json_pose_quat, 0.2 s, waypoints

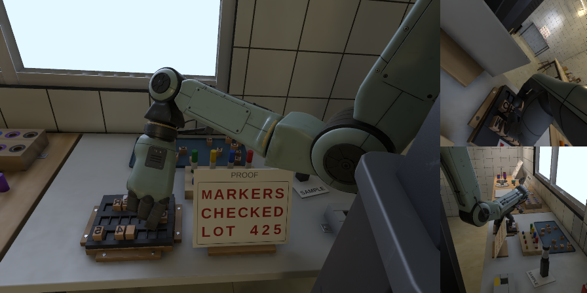R 116 394 42, -2 25 -97, -96 -27 -5, 7, tips 23 37 129, 24 73 131, 8 54 76, -14 52 68. Base. Camera -239 199 470, 83 14 -54, 22 -97 8
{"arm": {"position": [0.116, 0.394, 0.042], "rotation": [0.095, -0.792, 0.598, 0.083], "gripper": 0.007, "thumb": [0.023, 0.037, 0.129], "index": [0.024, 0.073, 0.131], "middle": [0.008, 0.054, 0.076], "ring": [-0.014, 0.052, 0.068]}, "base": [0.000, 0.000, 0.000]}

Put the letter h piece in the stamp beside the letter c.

{"arm": {"gripper": 0.000, "thumb": [0.024, 0.042, 0.127], "index": [0.025, 0.067, 0.128], "middle": [0.008, 0.054, 0.077]}}
